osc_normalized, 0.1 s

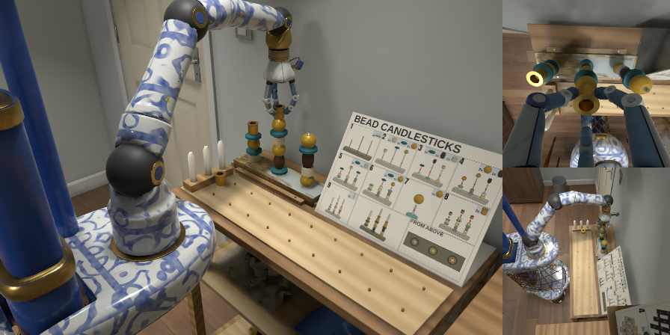R 597 126 248, -1 0 -100, -48 -88 0, 28, tips 0 -22 146, 19 11 146, -19 11 146. Base. Camera -252 -702 688, 58 66 -47, 74 -67 -4

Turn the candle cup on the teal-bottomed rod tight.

[0.006, -0.001, 0.000, -0.010, -0.009, -0.312, 0.81, 0.000, -0.043, 0.025, 0.057, 0.031, 0.031, -0.056, 0.032, 0.031, 0.000, 0.000, 0.000]
